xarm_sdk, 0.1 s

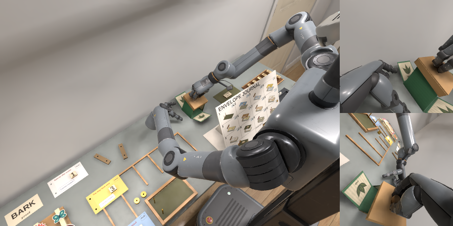R 536 -162 113, 32 -5 -95, 36 93 7, 15, tips 16 30 123, 25 61 125, 6 61 124, -14 43 56. L 595 -59 30, -36 -69 -63, -90 44 3, 70, tips 17 12 122, 29 -104 124, 6 -44 75, -13 -40 67. Base. Camera 81 535 964, 44 -46 -77, -74 -67 -2
right.set_servo_cartesian([535.8, -162.1, 113.4, 175.5, 18.5, 157.2])
right.set_gripper_position(131)
right.move_thumb(16.2, 29.5, 123.4)
right.move_index(24.8, 61.0, 125.2)
right.move_middle(5.6, 60.7, 124.2)
right.move_ring(-13.6, 43.1, 56.0)
left.set_servo_cartesian([595.3, -59.2, 30.3, 176.9, -51.2, -113.6])
left.set_gripper_position(618)
left.move_thumb(17.1, 12.4, 122.0)
left.move_index(28.8, -103.7, 124.3)
left.move_middle(5.6, -44.1, 74.6)
left.move_ring(-13.1, -39.9, 66.6)
base.move(0.0, 0.0, 0.0)

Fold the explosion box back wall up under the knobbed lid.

right.set_servo_cartesian([536.1, -163.1, 112.9, 175.3, 18.4, 157.2])
right.set_gripper_position(0)
right.move_thumb(19.8, 51.5, 116.4)
right.move_index(23.8, 46.4, 120.2)
right.move_middle(5.6, 54.2, 121.2)
right.move_ring(-13.5, 43.1, 55.9)
left.set_servo_cartesian([608.6, -61.5, 28.3, 176.5, -49.7, -112.7])
left.set_gripper_position(619)
left.move_thumb(17.0, 12.6, 122.3)
left.move_index(29.3, -106.1, 123.5)
left.move_middle(5.6, -44.0, 75.1)
left.move_ring(-12.8, -40.6, 67.4)
